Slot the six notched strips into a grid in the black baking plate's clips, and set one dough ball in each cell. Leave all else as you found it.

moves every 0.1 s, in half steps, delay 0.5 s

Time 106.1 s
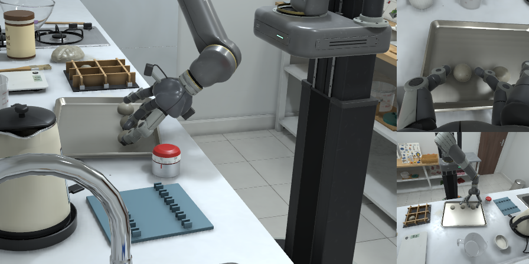C522 R466648623425566499496496600054t500460676i530625657m500538678r470625657e487526678

Rm500498501
Rt500505501m500498501
Rt500505500m500497500
Rt500505500m500496500
Rt500506500m500496500
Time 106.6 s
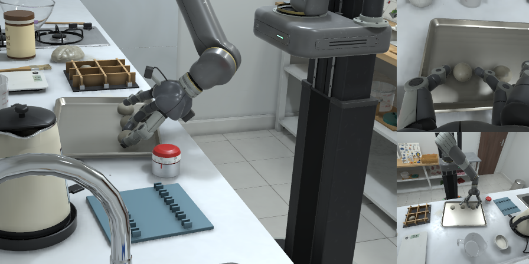C522 R466649623425566499496496600054t500460676i530625657m500538678r470625657e486527678

Rt500506500m500497500
Rt500506500m500496500
Rt500505500
Rm500496500
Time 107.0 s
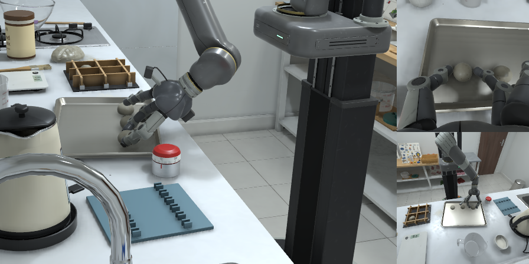C522 R466649623425566499496496600046t500466676i530625657m500535679r470625657e486527678

Rt500503499m500496499
Rm500496499
R500498500m500496499
R500484500
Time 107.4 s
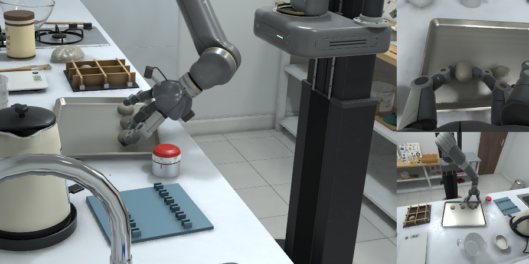C522 R466649623425566499496496600037t500471677i530625657m500532679r470625657e486527678

R500466503m500496500
R498440506e517450527
R494426516500502500500m500496500e522436539
R482438547500506500500m500495499e522438555
R469460575500510500500m500495499e518452569
R462480593500510500500m500495499e513470576
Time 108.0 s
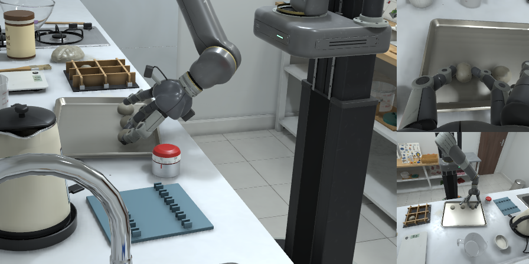C522 R466648623425566499496496600032t500474676i530625657m500529679r470625657e487525678

R461494597500510503500e507480573
R461500597500510503500e508486569
R462500596500510500500e512486570
R463500597500510500500e516486571
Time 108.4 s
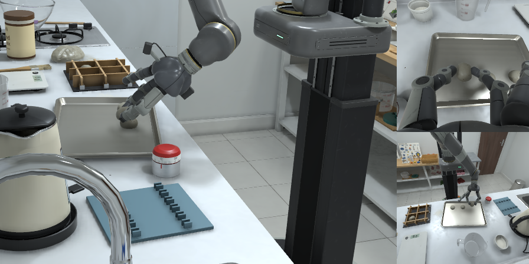C522 R464634628425566500497496600030t500474676i530625657m500528679r470625657e491513687

R464500600502510501500e519488568
R468498598502510501500e522488565
R472498599500510500500e526486566
R475500602500512500500e527488561
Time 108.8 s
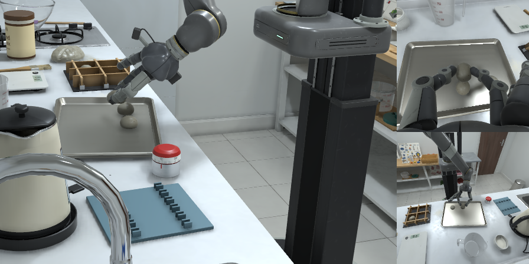C522 R456632649425566506505497600029t500474676i530625657m500526679r470625657e493508703

R477500603502510501500e529490558
R480500603500510503500e531490560
R482500602499510502500e534490557
R487500603500510500500e537488552
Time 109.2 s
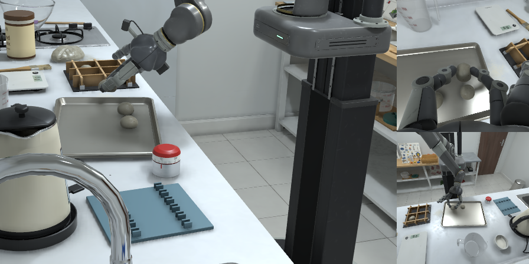C522 R448632671425565512512496599028t500474676i530625657m500525679r470625657e498505718

R490498603500510500500e537490549
R492498603502510501500e537492549
R494500604502510501500
R497500604500510500500
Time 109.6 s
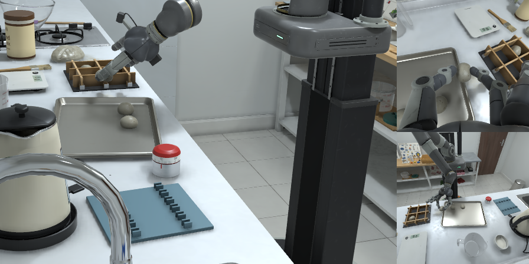C522 R443632693426565518520496598028t500474676i530625657m500525679r470625657e504502732

R499498604500510500500
R499498604500510500500
R498502602500510500500
R497510594500510503500e527514543
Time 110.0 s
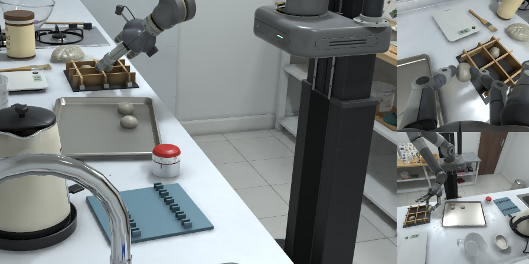C522 R441632717428565523528496596028t500474676i530625657m500525679r470625657e513500743

R499520580502508501500e518524544
R499528551500504500500e504528532
R499530520
R500520503
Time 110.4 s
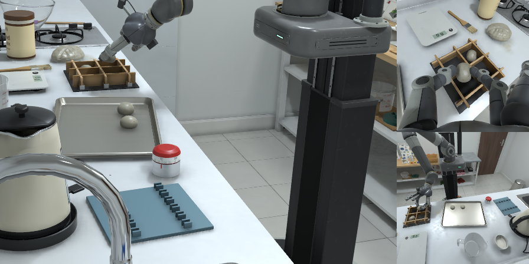C522 R441632740429565529535496594027t500474676i530625657m500525679r470625657e521499751

hold
hold
hold
hold
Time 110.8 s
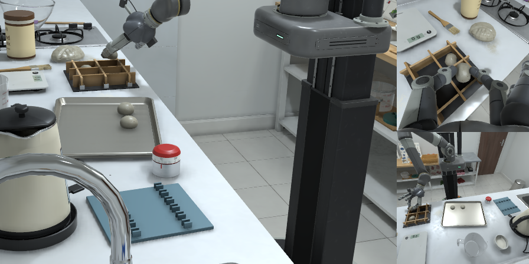C522 R440636757431564532540497592027t500474676i530625657m500525679r470625657e525503759

R500508500
R500518503
R500518503
R500514500
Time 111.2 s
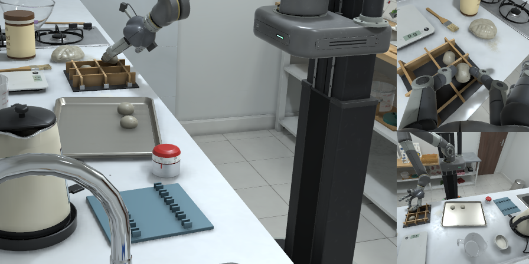C522 R440638758431564532540497592027t500474676i530625657m500525679r470625657e524505761

R501508498
hold
hold
hold
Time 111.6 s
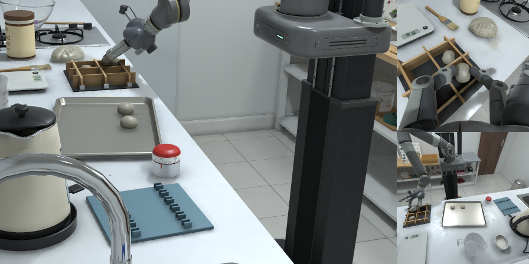C522 R440641758431564532540497592027t500474676i530625657m500524679r470625657e523507762

R500496500t500491500m500508499
R500490500t500483500m500516499
R500484500
R500478497t500492500m500507500
R500464487t500498499m500501500
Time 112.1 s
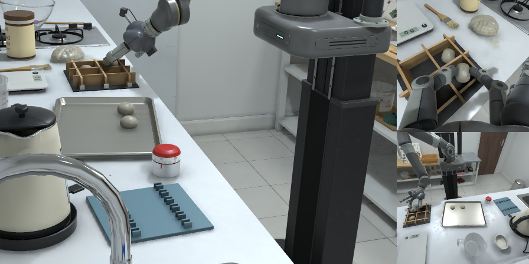C522 R440642758431564532540497592027t500474676i530625657m500524679r470625657e523509763

R500454472
R500464440501494498500t500501500
R502484413500488497500
R502496400500486497500e476494470
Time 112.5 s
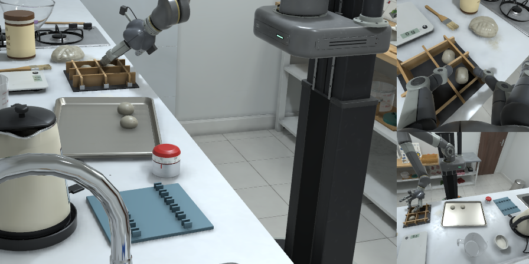C522 R440640758431564532540497592052t500461676i530625657m500537678r470625657e523507762

R501500399500488497500e470500470
R504502399500488497500e467502465
R503502396500488497500e467502462
R509502398500488497500
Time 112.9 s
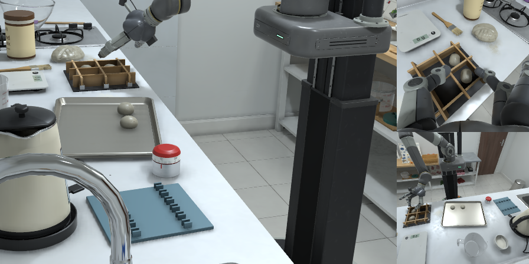C522 R441632751430565531538496592055t500460676i530625657m500538678r470625657e525499755

R514500399500488497500
R518500400500488497500
R521500400500488497500e469504459
R525502401500488497500
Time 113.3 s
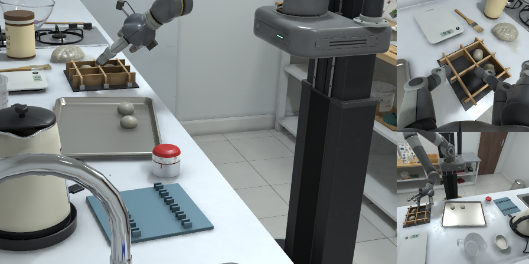C522 R441632728429566524529496596055t500460676i530625657m500538678r470625657e518498748

R530502405498488496500
R534502403497488497500
R538500404498488499500e476508451
R541500407500488497500e476510451
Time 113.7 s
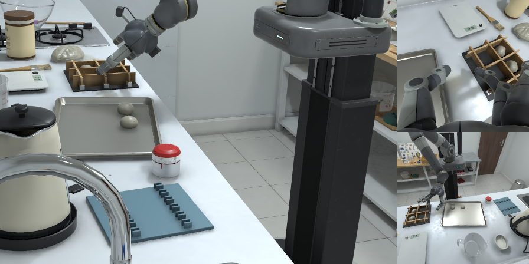C522 R443632706429568518520495598055t500460676i530625657m500538678r470625657e511499738

R543500408500488497500e476508444
R544502409500488497500e477510440
R544504409500488497500e479512438
R539512418500490497500e476520441
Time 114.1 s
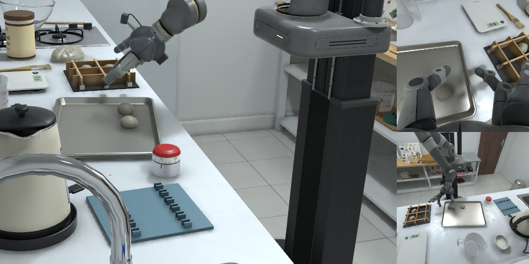C522 R450632684429569511511496599055t500460676i530625657m500538678r470625657e505500727

R534522432500490497500e474530447
R520530457e474534463
R507530482e477534481
R501518496
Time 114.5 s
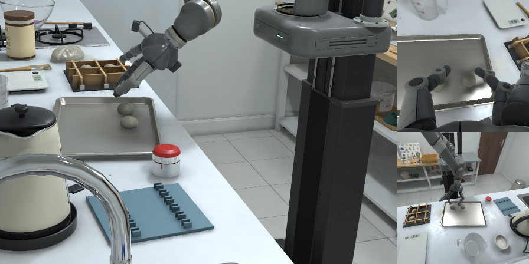C522 R459633663429571504502496600055t500460676i530625657m500538678r470625657e499502715

hold
R502500501
hold
hold
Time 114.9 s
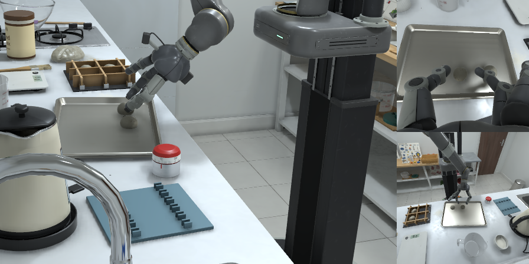C522 R466637648430572500495496600055t500460676i530625657m500538678r470625657e494507703

hold
hold
R497514500499500504500
R493530502498502509500
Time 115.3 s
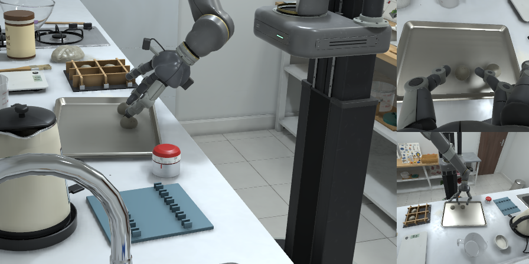C522 R466639648430572500495496600055t500460676i530625657m500538678r470625657e492510702

R493536502499502507500
R494530501501500506500
R499526502
R500522500
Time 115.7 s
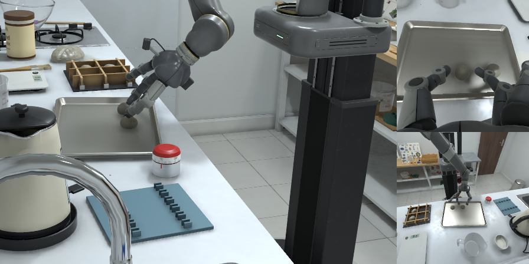C522 R466640648430571499495496600055t500460676i530625657m500538678r470625657e492510702

hold
R500502500
hold
hold
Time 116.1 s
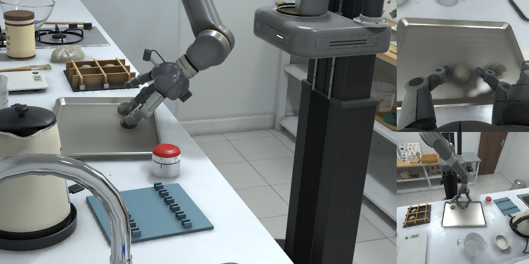C522 R464647648426568500496496600055t500460676i530625657m500538678r470625657e487518699

Rt500506500m500497501
Rt500505501m500498501
Rt500505501m500498501
Rt500505500m500497500
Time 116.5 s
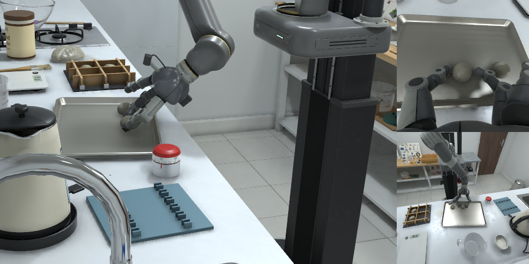C522 R465649648426568500496496600055t500460676i530625657m500538678r470625657e486522698

Rt500506500m500496500
Rt500506500m500496500
Rt500506499m500496500
Rt500506499m500496500
Rm500496500
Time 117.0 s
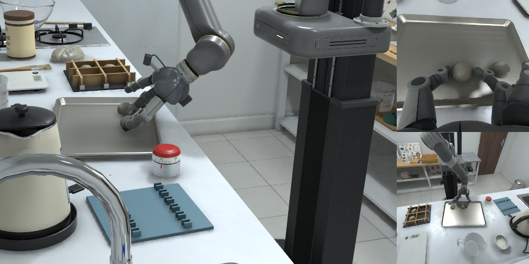C522 R465649648426568500496496600048t500465677i530625657m500536679r470625657e486522698

Rm500496500
Rm500496500
Rm500495499
R500498500m500495499
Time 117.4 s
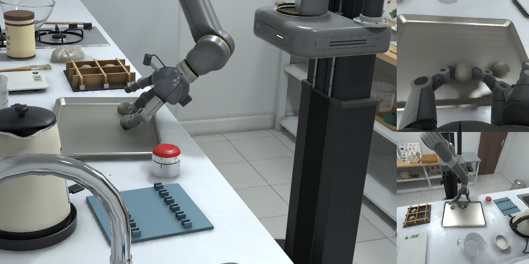C522 R465649648426568500496496600039t500470677i530625657m500532679r470625657e486521698

R500484500m500495499e505488509
R500464500e516468516
R499440507m500495499e532438521
R493424518500502500500e546420533
R480436549502508501500e545430546
R466462578502514501500e537450552
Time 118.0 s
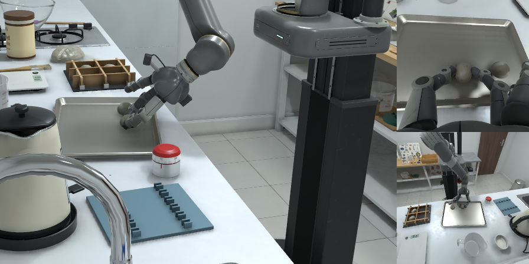C522 R465648648426568500496496600032t500473676i530625657m500528679r470625657e486521698

R459484593502518501500e528470554
R458496598503518503500e520484554
R459500596503518503500e517490551
R459498596503518503500e517490548
